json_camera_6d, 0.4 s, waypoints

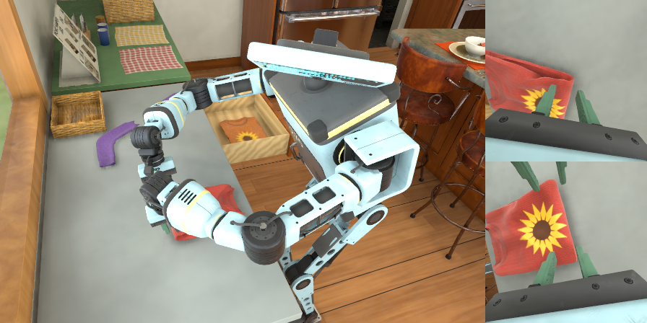R -251 110 1207, 21 88 42, -94 30 -16, 39. L -204 198 1109, 7 62 78, -94 30 -15, 39. Base. Camera 1741, 5 -75 -65
{"right": {"position": [-0.251, 0.110, 1.207], "rotation": [0.264, 0.359, -0.895, -0.941, 0.298, -0.159], "gripper": 0.039}, "left": {"position": [-0.204, 0.198, 1.109], "rotation": [0.328, 0.727, -0.603, -0.942, 0.297, -0.154], "gripper": 0.039}, "base": [0.000, 0.000, 0.000]}

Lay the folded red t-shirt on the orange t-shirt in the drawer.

{"right": {"position": [-0.256, 0.132, 1.225], "rotation": [0.282, 0.357, -0.891, -0.941, 0.285, -0.184], "gripper": 0.039}, "left": {"position": [-0.203, 0.220, 1.132], "rotation": [0.323, 0.731, -0.601, -0.946, 0.273, -0.176], "gripper": 0.039}, "base": [0.000, 0.000, 0.000]}
